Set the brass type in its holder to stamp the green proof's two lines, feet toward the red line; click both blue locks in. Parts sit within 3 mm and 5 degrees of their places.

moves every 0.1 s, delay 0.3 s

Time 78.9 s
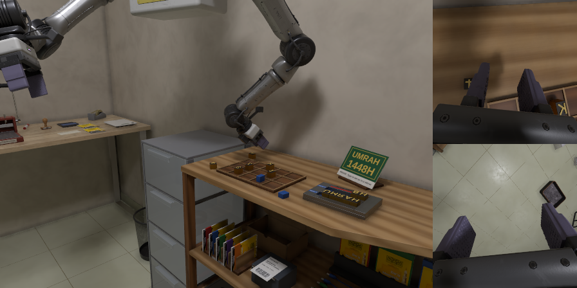C515 R389518434529594481514476404094e353483521 L545584556565570531543500410042e567491526

L498503502500498500500
hold
hold
L500509500500501500500
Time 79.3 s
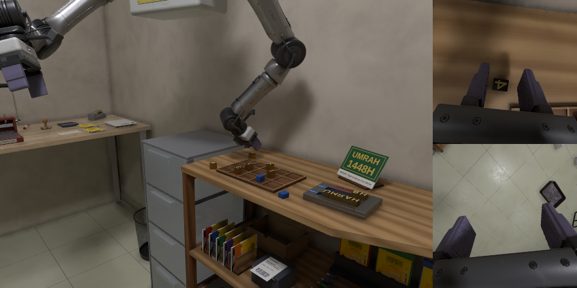C515 R389518434529594481514476404094e353483521 L539588566559570541557500418042e562492532

L500517499500502500500
L499517499
L500512500
L500506500
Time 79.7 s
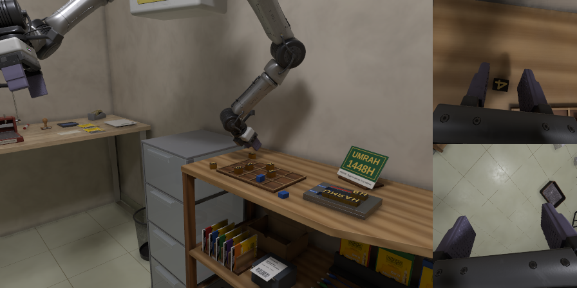C515 R389518434529594480514476404094e353483521 L540589566559570541557500418042e561493532

hold
hold
hold
L501500500500500500460
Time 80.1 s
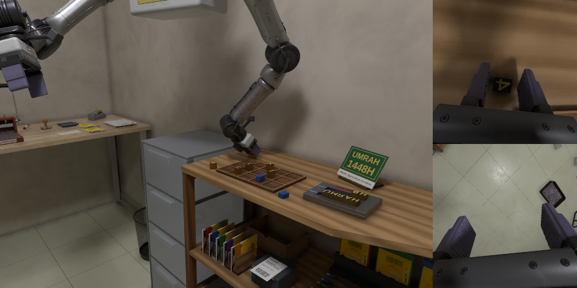C515 R389518434529594480514476404094e353483521 L539595566559570540556500417042e557496532

L500500500500500500460
L500500500500500500460
hold
L500500500500500500460
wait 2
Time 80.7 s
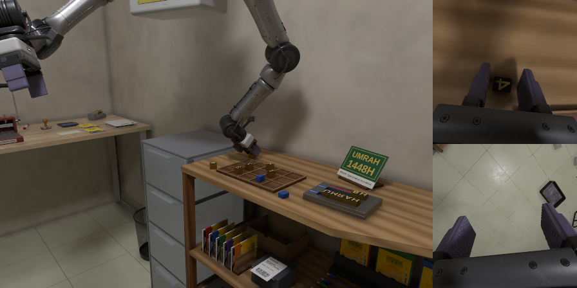C515 R389518434529594480514476404094e353483521 L539595565559570540556500417036e557496532

hold
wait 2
L500493500
L501484499500501500500
L505474493500505500500
